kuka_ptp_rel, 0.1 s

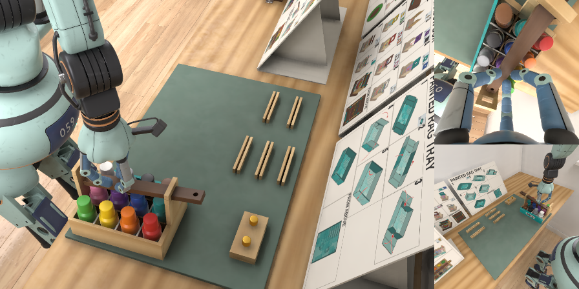R joints 35 15 130 11 28 49, 284 -208 131, 2 0 -100, -5 -100 0, 15, tips 0 -18 145, 12 10 144, -12 7 144. Torso joints 270. Base. Camera 601 -722 821, -17 68 -72, 97 26 2

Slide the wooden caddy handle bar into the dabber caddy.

PTP_REL {A1 0.02, A2 -0.15, A3 -0.01, A4 -0.06, A5 0.14, A6 0.06}
GRIP(21.0)
SET_thumb({thumb_x 0.0, thumb_y -1.7, thumb_z 0.8})
SET_index({index_x 1.2, index_y -0.2, index_z 1.1})
SET_middle({middle_x -1.7, middle_y 1.0, middle_z 0.7})
